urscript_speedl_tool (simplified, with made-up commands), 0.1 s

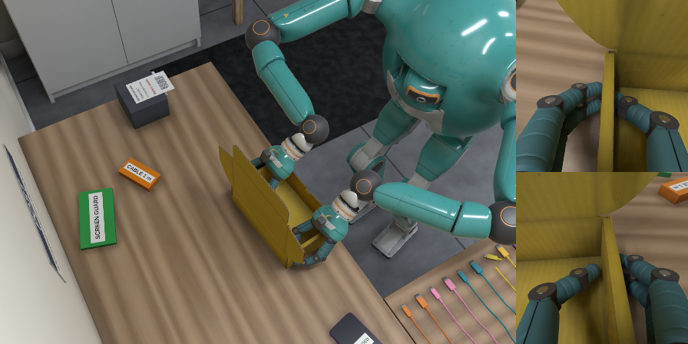R -6 1173 698, -70 59 -40, -53 -5 85, 12, tips 0 -11 143, 12 18 147, -12 18 147. L 120 1169 515, -61 63 -47, -60 1 80, 6, tips 0 16 144, 12 -7 146, -12 -7 146. Base. Camera 1199, 2 84 54, 100 -2 0

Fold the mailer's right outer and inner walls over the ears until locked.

right: speedl(in_tool([0.000, 0.000, 0.000, 0.00, 0.00, 0.00]), a=5)
right: rq_move(197)
right: set_thumb([0.000, -0.023, 0.006])
right: set_index([0.000, 0.025, 0.006])
right: set_middle([0.000, 0.025, 0.006])
left: speedl(in_tool([0.000, 0.000, 0.000, 0.00, 0.00, 0.00]), a=5)
left: rq_move(236)
left: set_thumb([0.000, 0.014, 0.001])
left: set_index([0.000, -0.015, 0.002])
left: set_middle([0.000, -0.015, 0.002])
set_base([0.000, 0.000, 0.00])
